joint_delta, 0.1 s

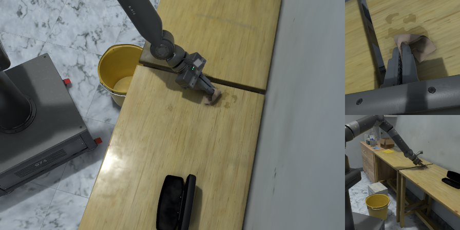R joints 13 66 -32 89 4 -14 -144, 665 -492 708, 45 -63 -63, -82 -58 0, 3. Camera 271 -885 1700, 22 34 -91, 86 -50 2

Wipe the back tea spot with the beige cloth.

R483510489482513519506497
